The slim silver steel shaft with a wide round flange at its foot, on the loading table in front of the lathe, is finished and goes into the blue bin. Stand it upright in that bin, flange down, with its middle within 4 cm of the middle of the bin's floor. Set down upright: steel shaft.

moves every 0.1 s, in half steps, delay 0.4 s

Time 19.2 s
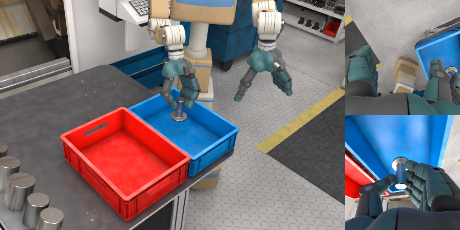C537 R522702537516594470589499546022t500469680i543516684m514516684r486517684l457516684e496666636 L595673525512599498406511468156t500597680i543407683m514407683r486407683l457407683e603628607

R496530506 L500496508
R496518506
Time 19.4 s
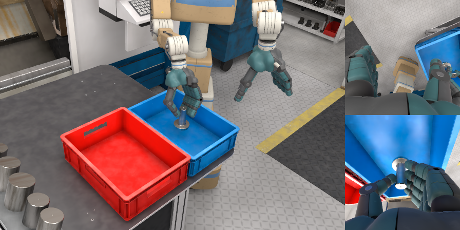C537 R525712537517594470589499546022t500469680i543516684m514516684r486517684l457516684e498667638 L595673525512599498406511468156t500597680i543407683m514407683r486407683l457407683e603628607

R498504504
hold
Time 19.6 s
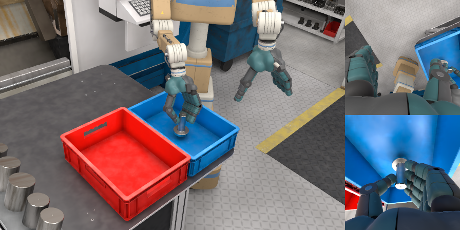C537 R525720537517594470589499546022t500469680i543516684m514516684r486517684l457516684e498669639 L594673525512599498406511468156t500597680i543407683m514407683r486407683l457407683e603628607

hold
R498508504t500516495i500492497m500492497r500492497l500492497
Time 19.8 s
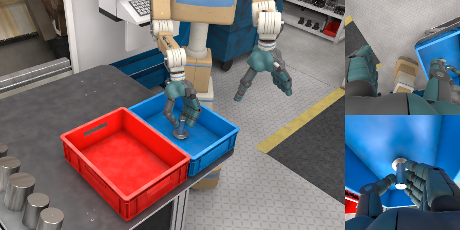C537 R525724537517594470589499546022t500469680i543516684m514516684r486517684l457516684e498669640 L594673525512599498406511468156t500597680i543407683m514407683r486407683l457407683e603628607

Rt500505499i500497499m500497499r500497499l500497499
Rt500499500i500501500m500501500r500501500l500501500
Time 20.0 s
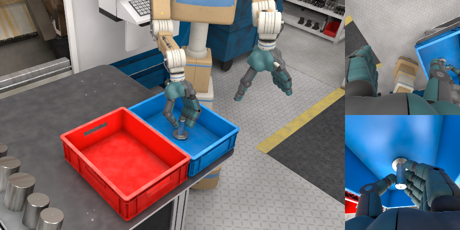C537 R525724537517593469589499546022t500469680i543516684m514516684r486517684l457516683e498669640 L595673526512599498406511468156t500597680i543407683m514407683r486407683l457407683e603628607

Rt500499500i500502500m500502500r500502500l500502500
Rt500499500i500502500m500502500r500502500l500502500
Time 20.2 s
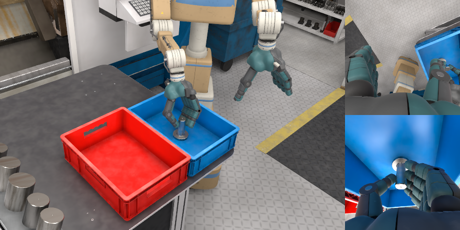C537 R525724537517593469589499546022t500469680i543516684m514516684r486517684l457516683e498669640 L594673526512599498406511468156t500597680i543407683m514407683r486407683l457407683e603627607

R496504506t500498500i500502500m500502500r500502500l500502500
Rt500494500i500507500m500507500r500507500l500507500
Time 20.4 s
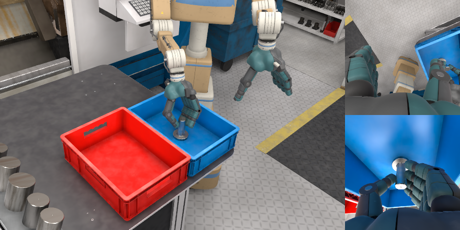C537 R525724537517593469589499546022t500469680i543517684m514516684r486517684l457516684e498669640 L594673526512599498406511468156t500597680i543407683m514407683r486407683l457407683e603627607

Rt500491501i500513500m500515500r500515500l500513500
Rt500494501m500512500
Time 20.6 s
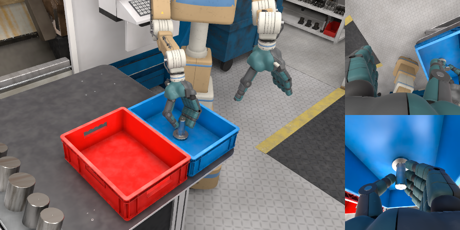C537 R525725536517593469589499546025t500467680i543518684m514518684r486518684l457518684e498669640 L595673526512599498406511468156t500597680i543407683m514407683r486407683l457407683e603627607

Rt500498501r500508500
R498494504t500498500i500504500m500504500r500504500l500504500
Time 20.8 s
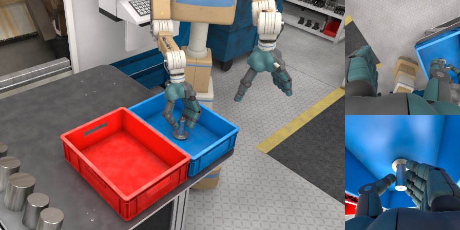C537 R525726536517594469589499546027t500467680i543519684m514519684r486519684l457519684e498669640 L595673525512599498406511468156t500597680i543407683m514407683r486407683l457407683e603627607

R496478508t500493500i500508500m500508500r500508500l500508500
R494460514t500488500i500513500m500513500r500513500l500513500
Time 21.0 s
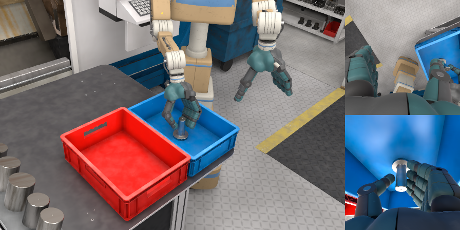C537 R524726537517594469589499546037t500463680i543525684m514525684r486525684l457525684e497669640 L595673525512599498406511468156t500597680i543407683m514407683r486407683l457407683e603628607

R490442520t500485500i500515500m500515500r500515500l500515500
R486428526t500490500
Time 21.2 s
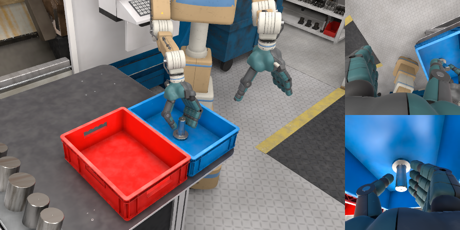C537 R524726537517594469589499546046t500460681i543532684m514532684r486532684l457532684e497669640 L595673526512599498406511468156t500597680i543407683m514407683r486407683l457407683e603628607

R486418528t500495500
R486414528
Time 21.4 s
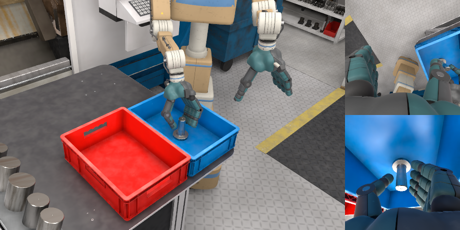C537 R524724537517594469589499546050t500459681i543535684m514535684r486535684l457535684e497670640 L595673525512599498406511468156t500597680i543407683m514407683r486407683l457407683e603628607

R486422526
R486432522
